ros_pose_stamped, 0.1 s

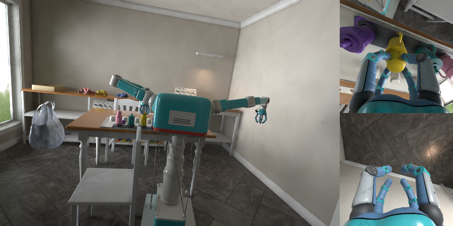R 306 -802 193, -1 1 -100, 95 -32 -1, 31, tips 0 -22 123, 22 0 123, 0 22 123, -22 0 123. L 294 325 154, 1 0 -100, -96 29 -1, 31, tips 0 22 121, 23 0 122, 0 -23 122, -22 0 122. Base. Camera -1401 133 509, 98 -3 -19, -1 -99 12
right_pose: {position: {x: 0.3057, y: -0.8023, z: 0.1932}, orientation: {x: -0.813, y: -0.583, z: 0.002, w: 0.006}}
right_gripper: {position: 0.0311}
right_thumb: {thumb_x: 0.0000, thumb_y: -0.0223, thumb_z: 0.1229}
right_index: {index_x: 0.0218, index_y: 0.0000, index_z: 0.1229}
right_middle: {middle_x: 0.0000, middle_y: 0.0222, middle_z: 0.1232}
right_ring: {ring_x: -0.0222, ring_y: 0.0000, ring_z: 0.1229}
left_pose: {position: {x: 0.2944, y: 0.3249, z: 0.1540}, orientation: {x: -0.595, y: 0.804, z: -0.003, w: 0.002}}
left_gripper: {position: 0.0313}
left_thumb: {thumb_x: 0.0000, thumb_y: 0.0216, thumb_z: 0.1213}
left_index: {index_x: 0.0232, index_y: 0.0000, index_z: 0.1219}
left_middle: {middle_x: 0.0000, middle_y: -0.0231, middle_z: 0.1218}
left_ring: {ring_x: -0.0215, ring_y: 0.0000, ring_z: 0.1224}
base: {forward: 0.0000, left: 0.0000, turn_left: 0.000}

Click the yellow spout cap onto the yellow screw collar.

right_pose: {position: {x: 0.3055, y: -0.8023, z: 0.1930}, orientation: {x: -0.813, y: -0.583, z: 0.001, w: 0.006}}
right_middle: {middle_x: 0.0000, middle_y: 0.0215, middle_z: 0.1231}
right_ring: {ring_x: -0.0215, ring_y: 0.0000, ring_z: 0.1228}
left_pose: {position: {x: 0.2941, y: 0.3252, z: 0.1488}, orientation: {x: -0.595, y: 0.804, z: -0.003, w: 0.002}}
left_gripper: {position: 0.0162}
left_thumb: {thumb_x: 0.0000, thumb_y: -0.0067, thumb_z: 0.1029}
left_index: {index_x: -0.0177, index_y: -0.0020, index_z: 0.0913}
left_middle: {middle_x: 0.0000, middle_y: 0.0167, middle_z: 0.0910}
left_ring: {ring_x: 0.0195, ring_y: -0.0020, ring_z: 0.0906}
base: {forward: 0.0001, left: 0.0000, turn_left: 0.000}
